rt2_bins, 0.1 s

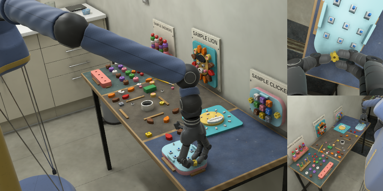R 265 -1113 836, 0 0 -100, 100 -5 0, 12, tips 0 -21 159, 15 14 160, -15 12 160. Base. Camera -620 -1881 1735, 59 67 -45, 71 -70 -11

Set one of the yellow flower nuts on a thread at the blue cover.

0 128 128 128 128 128 92 255 128 128 128 128 128 128 128 128 128 128 128 128
